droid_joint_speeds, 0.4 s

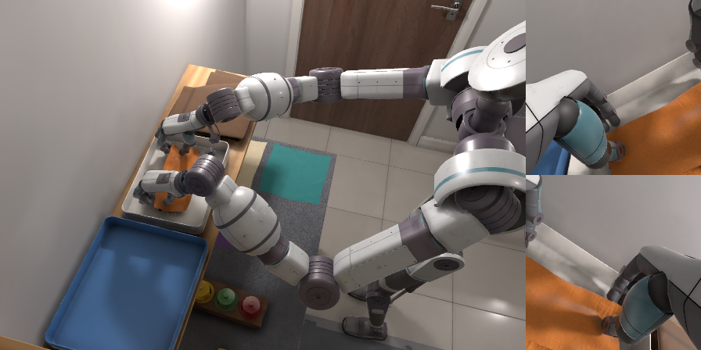R joints 70 13 -54 82 24 -76 46, 857 74 377, 19 6 -98, 97 10 20, 26, tips 21 35 153, 30 81 155, 5 81 154. L joints 50 21 -14 93 16 -84 20, 841 263 379, 20 -1 -98, -97 -10 -20, 26, tips 21 -34 153, 30 -81 155, 6 -81 154. Torso joints 569. Base. Camera 420 898 1522, 10 -57 -82, -97 -23 4

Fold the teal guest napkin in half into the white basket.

[0.05, -0.01, 0.02, 0.04, -0.01, -0.09, 0.01, 0.78, 0.000, 0.000, 0.000, 0.000, 0.000, 0.000, 0.000, 0.000, 0.000, 0.07, 0.01, 0.01, 0.02, 0.03, -0.06, -0.03, 0.78, 0.000, 0.000, 0.000, 0.000, 0.000, 0.000, 0.000, 0.000, 0.000, 0.000, 0.000, 0.000, 0.000]
